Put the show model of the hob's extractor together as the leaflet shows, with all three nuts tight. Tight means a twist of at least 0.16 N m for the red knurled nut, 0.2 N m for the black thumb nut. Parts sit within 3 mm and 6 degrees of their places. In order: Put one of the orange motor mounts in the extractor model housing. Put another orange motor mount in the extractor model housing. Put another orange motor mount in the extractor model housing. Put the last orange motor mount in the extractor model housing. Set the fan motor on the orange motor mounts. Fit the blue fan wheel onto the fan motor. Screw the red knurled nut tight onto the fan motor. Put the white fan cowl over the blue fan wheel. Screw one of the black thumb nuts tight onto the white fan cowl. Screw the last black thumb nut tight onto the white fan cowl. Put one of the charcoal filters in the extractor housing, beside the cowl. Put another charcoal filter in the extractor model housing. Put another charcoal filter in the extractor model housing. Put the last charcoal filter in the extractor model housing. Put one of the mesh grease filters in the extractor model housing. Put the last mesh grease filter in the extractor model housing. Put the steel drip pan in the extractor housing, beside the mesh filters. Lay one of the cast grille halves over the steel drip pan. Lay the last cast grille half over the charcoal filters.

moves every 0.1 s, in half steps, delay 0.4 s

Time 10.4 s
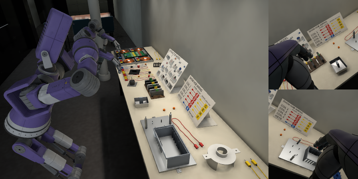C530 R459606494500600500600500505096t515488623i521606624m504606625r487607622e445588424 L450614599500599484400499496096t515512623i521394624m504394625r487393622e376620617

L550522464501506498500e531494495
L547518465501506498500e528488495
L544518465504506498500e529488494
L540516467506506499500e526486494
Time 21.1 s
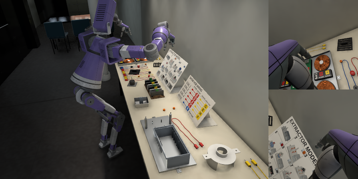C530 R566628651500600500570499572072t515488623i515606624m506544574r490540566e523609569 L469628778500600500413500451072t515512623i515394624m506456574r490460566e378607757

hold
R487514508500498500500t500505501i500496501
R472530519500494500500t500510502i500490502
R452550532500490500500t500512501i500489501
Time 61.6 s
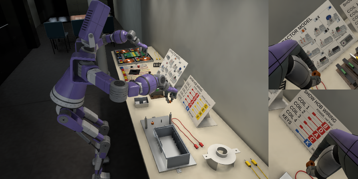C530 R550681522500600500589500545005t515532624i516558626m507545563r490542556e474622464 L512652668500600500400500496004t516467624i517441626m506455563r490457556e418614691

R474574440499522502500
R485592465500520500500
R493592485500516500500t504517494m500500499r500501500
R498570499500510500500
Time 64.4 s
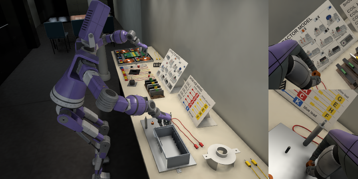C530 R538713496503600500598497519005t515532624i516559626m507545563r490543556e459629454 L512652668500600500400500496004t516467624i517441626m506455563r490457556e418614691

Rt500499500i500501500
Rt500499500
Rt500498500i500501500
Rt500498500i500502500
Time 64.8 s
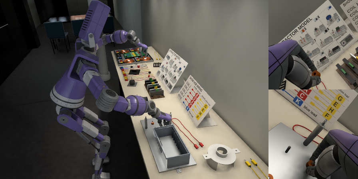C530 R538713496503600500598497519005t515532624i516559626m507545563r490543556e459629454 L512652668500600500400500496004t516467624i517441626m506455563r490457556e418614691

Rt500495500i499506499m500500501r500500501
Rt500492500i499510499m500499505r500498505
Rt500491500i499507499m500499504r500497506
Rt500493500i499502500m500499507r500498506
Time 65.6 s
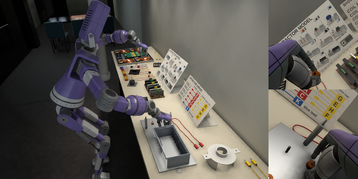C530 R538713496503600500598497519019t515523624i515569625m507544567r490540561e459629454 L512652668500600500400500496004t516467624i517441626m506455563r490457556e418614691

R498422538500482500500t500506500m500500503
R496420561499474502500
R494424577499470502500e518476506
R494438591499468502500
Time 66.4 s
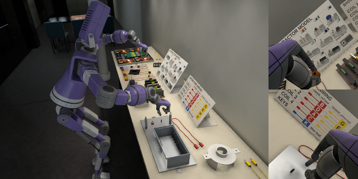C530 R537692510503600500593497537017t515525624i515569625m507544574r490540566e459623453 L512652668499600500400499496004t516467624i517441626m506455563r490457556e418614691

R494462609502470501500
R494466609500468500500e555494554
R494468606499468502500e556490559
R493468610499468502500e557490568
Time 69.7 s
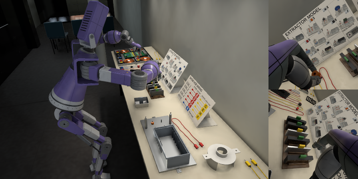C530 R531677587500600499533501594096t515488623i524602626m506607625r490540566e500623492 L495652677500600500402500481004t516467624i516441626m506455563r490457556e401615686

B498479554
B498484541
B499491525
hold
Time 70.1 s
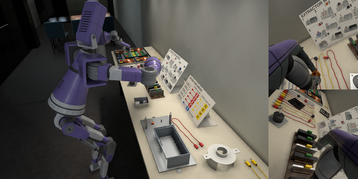C530 R524677604500600499512501599096t515488623i524602626m506607625r490540566e515623505 L470651684500600500408500461004t516467624i516441626m506455563r490457556e377615673

hold
hold
hold
hold
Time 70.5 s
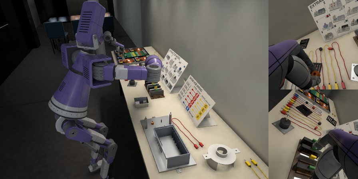C530 R520677611500600499502501600096t515488623i524602626m506607625r490540566e522623513 L458651685500600500413500451004t516467624i516441626m506455563r490457556e364615664

hold
hold
Lt500485495
hold
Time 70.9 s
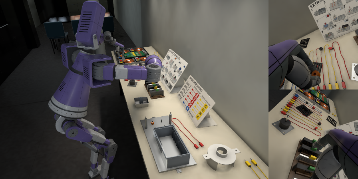C530 R520677612500600499502501600096t515488623i524602626m506607625r490540566e522623514 L459652686500600500413500451004t516467624i516441626m506455563r490457556e364615664

hold
hold
hold
hold
hold
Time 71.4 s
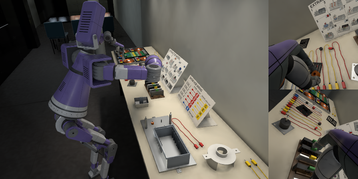C530 R520677612500600499502501600096t515488623i524602626m506607625r490540566e522623514 L459652686500600500413500451004t516467624i516441626m506455563r490457556e364615664

hold
R487502515t500507502i500501500m500497500 L500484500
R474506533t500513502i500495500m500492500 L500466500
R456510555t500515501i500491500m500488500 L500440500
R444514568i500490499m500488500 L500426497
R436514580t500502499i500498499m500495500e484508584 L500420497
R431516583t500501500i500497500m500495500e478508590 L500424497
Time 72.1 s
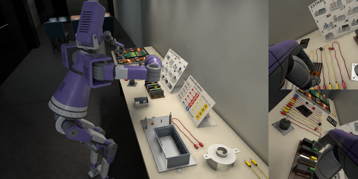C530 R519677613500600499502501600096t515491624i524602626m506605625r490540566e522623514 L459649685500600500413500451004t516467624i516441626m506455563r490457556e364614664

R430514588e471508592 L500440500
R431516583e465512588 L500462500
R431516586e457514588 L500482500
R434518583e453514584
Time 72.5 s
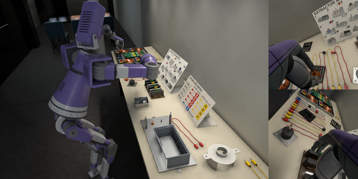C530 R508680628500600499502501600074t515503624i524592625m506593625r490540566e520625528 L459635685500600500413500451004t516467624i516441626m506455563r490457556e366611664

R436526577502498501500e449516579 L500500500
R448530563
R465536542
R487534518
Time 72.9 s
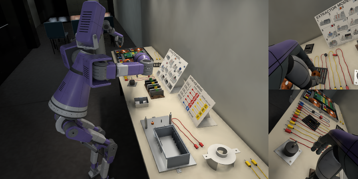C530 R494683645500600499502501600071t515504625i523589626m506590625r490540566e513627547 L459628685500600500413500451004t516467624i516441626m506455563r490457556e369609665

R499524504
hold
hold
hold
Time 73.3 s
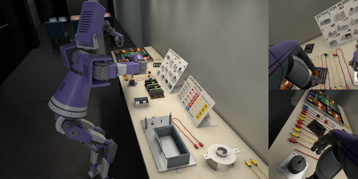C530 R484690657500600499501501600070t515504625i523589626m506590625r490540566e502632561 L459628685500600500413500451004t516467624i516441626m506455563r490457556e369609665

R492502514
R485506528501500498500
R484516530
R489526522
R496536509
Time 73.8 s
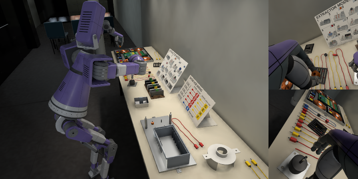C530 R484692657500600500501500600070t515504625i523589626m506590625r490540566e502632561 L459628685500600500413500451004t516467624i516441626m506455563r490457556e369609665

R498540503
R500540500
R500540500
R500540500
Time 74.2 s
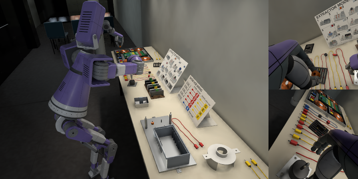C530 R482695662500600500501500600070t515504625i523589626m506590625r490540566e497634565 L458628685500600500413499451004t516467624i516441626m506455563r490457556e369609665

R500540500
R500534500
R500530500
R500518500
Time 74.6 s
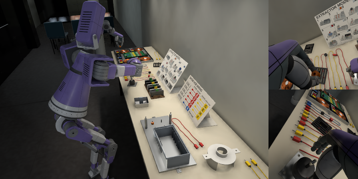C530 R482703662500600500501500600070t515504625i523589626m506590625r490540566e494639566 L459628685500600500413500451004t516467624i516441626m506455563r490457556e369609665

hold
hold
hold
Rt500504500i500496500m500495500
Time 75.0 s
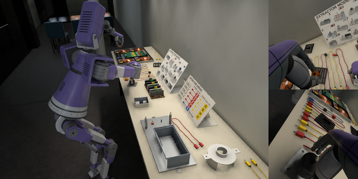C530 R482710662500600500501500600070t515504625i523589626m506590625r490540566e492642567 L459628685500600500413500451004t516467624i516441626m506455563r490457556e369609665

hold
Ri500496500m500495500
Rt500503500i500496500m500495500
Rt500503500i500496500m500495500
Rt500503500i500496500m500495500
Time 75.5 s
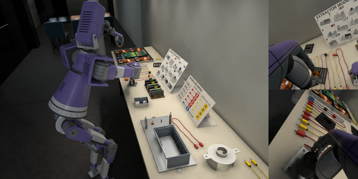C530 R481711662500600500501500600066t515506625i523587626m506587625r490540566e491643567 L459628685500600500413500451004t516467624i516441626m506455563r490457556e369609665

Rt500504500i500495500m500495500
Rt500504500i500495500m501500500
Rt500504500i500495500m500501500
Rt500504500i500501500
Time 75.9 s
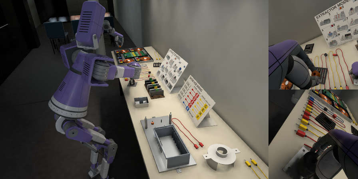C530 R481711662500600500501500600057t515510625i523582626m506581625r490540566e491643567 L459628685500600500413500451004t516467624i516441626m506455563r490457556e369609665

Rt500504500
Rt500503499i500497499m500498499
Rt501509499i500493499m500494499r500500498
Rt501515498i499490499m500491499r500500497
R501490498t501517497i499490499m500492498r500500497
R505470493500502500500t501518497i499489499m500492498r500500497
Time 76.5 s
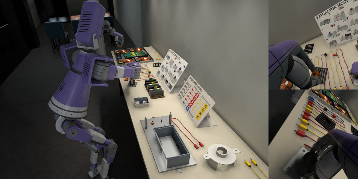C530 R481711662500600500501500600049t515515624i524579625m506580625r490540566e491643567 L459628685500600500413500451004t516467624i516441626m506455563r490457556e369609665

R517450480500506500500r500500497
R534436456502510501500m500492498r500500497
R549430434500514500500r500501497
R556432425500516500500e572464426
R558434418499518502500e567464420
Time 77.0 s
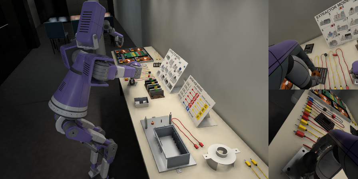C530 R482708661501600500502500600047t515516624i524578626m506578625r490540562e493642566 L459628685500600500413499451004t516467624i516441626m506455563r490457556e369609665

R559440417499518502500r500501498e556468417
R562442416499516502500e549468417
R561444418499516502500e542468417
R559444417499516502500t502518497r500501499e536468415
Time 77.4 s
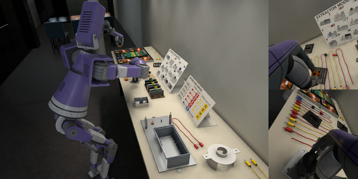C530 R492695648501600501512499599047t515516624i524578626m506578625r490541558e506636554 L459628685500600500413499451004t516467624i516441626m506455563r490457556e369609665

R560444415500518500500e529466415
R563444415498518499500e524466411
R560448415499516502500e516468416
R563448415499516502500e511468412
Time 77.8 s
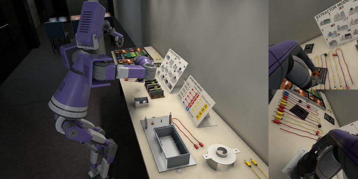C530 R504684631500600500524500597047t515516624i524578626m506578625r490542556e516630536 L459628685500600500413499451004t516467624i516441626m506455563r490457556e369609665

R563448415500516500500e505470413 Lt499485495
R563450415498516499500e500472417
R563450412497518500500e495474418
R561452414499518502500e490474421
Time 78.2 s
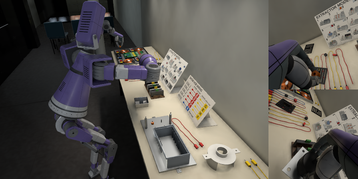C530 R516673614500600501536499593047t515516624i524578626m506578625r490543556e521624518 L459628685500600500413500451004t516467624i516441626m506455563r490457556e369609665

R563454412500518500500e485478418 Lt503485495
R565454411500516500500e481480423
R563456412499516502500e478482428
R564454413499516502500e476482434
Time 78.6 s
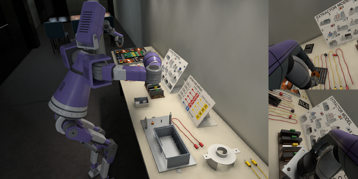C530 R529664596500600500547500589047t515516624i524577626m506578625r490543556e521619501 L459628685500600500413500451004t513467624i516441626m506455563r490457556e369609665

R561456414498516499500e476484441
R562460416498518499500e477488449
R559468417500518500500e476492454
R546486435500516500500e481496464
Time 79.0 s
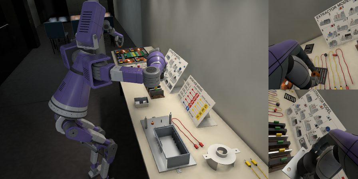C530 R542655578500600500557500582047t515516624i524577626m506578625r490543556e518615485 L459628685500600500413500451004t514467624i516441626m506455563r490457556e369609665

R527514462500512500500
R508522489
R501514498
R500502500498502499500 Lt503484495
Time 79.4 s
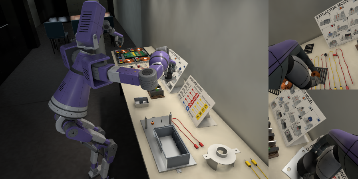C530 R554648561500600500566500575047t515516624i524577626m506578625r490543556e513612474 L459628685500600500413500451004t514467624i516441626m506455563r490457556e369609665

hold
hold
hold
B501499497
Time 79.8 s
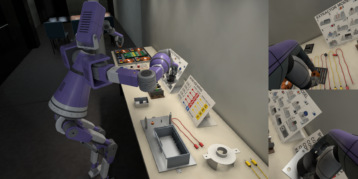C530 R556652558500600500569500572047t515516624i524577626m506578625r490543556e511613471 L459628685500600500413500451004t514467624i516441626m506455563r490457556e369609665

B502496490
R500496500 B504492480
B507487469
B510483459
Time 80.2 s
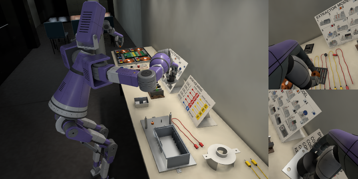C530 R556652558500600500570500572047t515516624i524577626m506578625r490543556e511613471 L459628685500600500413500451004t515467624i516441626m506455563r490457556e369609665

B512479448
B513475440
B514472432
B515469428
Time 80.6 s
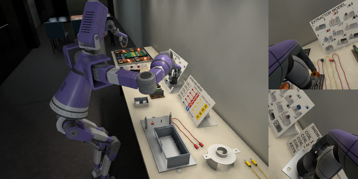C530 R561651546500600500574500567047t515516624i524577626m506578625r490543556e510613465 L471628679500600500410500457004t515467624i516441626m506455563r490457556e378609665

B516467420
B517465416
B518464414
B518464416
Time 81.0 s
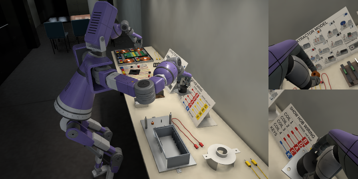C530 R570652513500600500585500553047t515516624i524577626m506578625r490543556e507613443 L505628660499600500404499474004t515467624i516441626m506455563r490457556e409609662

B517464416
B516466419
B516467421
Lt503484495 B515471428
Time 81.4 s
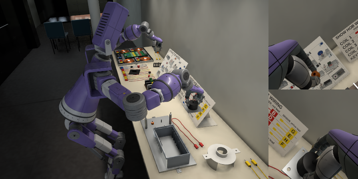C530 R573652466500600500595500532047t515516624i524577626m506578625r490543556e495613414 L545628624499600500400499497004t515467624i516441626m506455563r490457556e451609649

B514473434
B513476442
B511479449
B509483459
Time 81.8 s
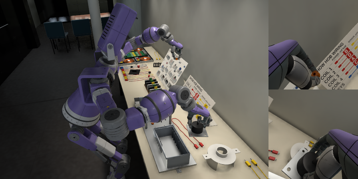C530 R565652421500600500600500509047t515516624i524577626m506578625r490543556e477613387 L574628581499600500402499520004t515467624i516441626m506455563r490457556e489609627

L499500502498500499500 B507488470
B504493482
L498500506 B502497492
hold
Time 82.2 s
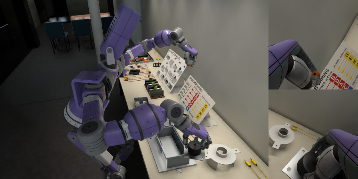C530 R553652389500600500600500492047t515516624i524577626m506578625r490543556e457613369 L589628545499600501407499537004t516467624i516441626m506455563r490457556e516609601

hold
hold
hold
hold
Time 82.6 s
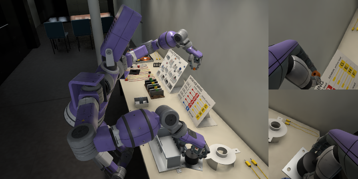C530 R550652383500600500599500489047t515516624i524577626m506578625r490543556e453613366 L591628538500600500408500540004t516467624i516441626m506455563r490457556e520609597

L489512495500506500500
L477528491500516500500
L463546483500526500500
L453558479500532500500
L447568475500536500500
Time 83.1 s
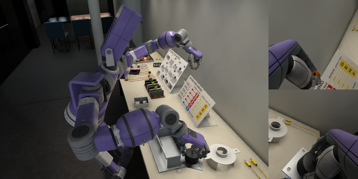C530 R550652383500600500599500489047t515516624i524577626m506578625r490543556e454613366 L591628538500600500408500540004t516467624i516441626m506455563r490457556e520609597

L444570475500538500500
L443572474499540502500
L441574473499540502500
L444572472497540500500
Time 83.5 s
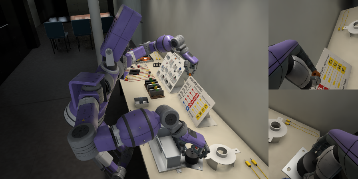C530 R550652383500600500599500489047t515516624i524577626m506578625r490543556e454613366 L583638535500600500417500556004t516467624i516441626m506455563r490457556e516612601

L441574473500540500500
L441572473500538500500
L439576472499538502500
L439578472499540502500
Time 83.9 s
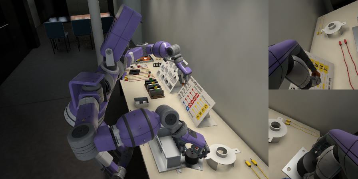C530 R550652383500600500599500489047t515516624i524577626m506578625r490543556e454613366 L571653529500600500436500577004t516467624i516441626m506455563r490457556e510615604

L438580470499540502500
L436580469498540499500
L433582470500540500500e514518490
L436580469500538500500
